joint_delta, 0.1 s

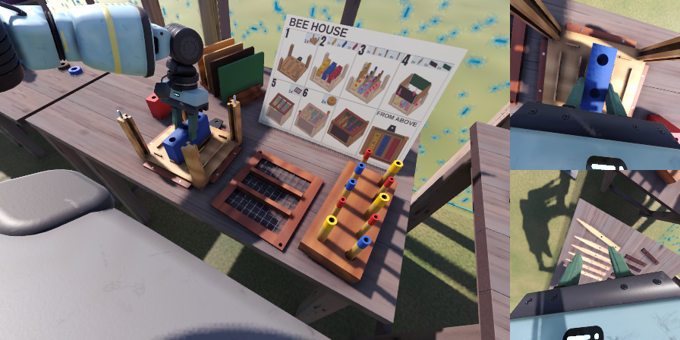R joints 145 66 -89 106 -72 111 -86, 440 -369 297, -1 0 -100, 77 63 -1, 48. L joints 134 55 -120 84 108 -89 23, 496 414 73, -29 0 -96, 1 100 0, 36. Torso joints 382. Base. Head 29 52. Camera 190 36 478, 55 30 -78, 48 -88 0

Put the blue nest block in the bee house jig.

L501499499502496500504510 B500500500
